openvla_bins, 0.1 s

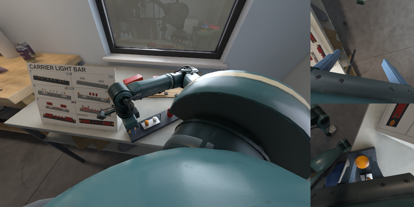R -109 117 477, 0 70 72, -49 -63 61, 34. L -498 117 149, 0 70 72, -62 56 -55, 110. Base. Head -52 46. Camera 473, 0 -70 -72

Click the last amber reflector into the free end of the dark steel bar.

128 130 130 128 128 128 60 128 128 128 128 128 128 255 128 128 128 128 128
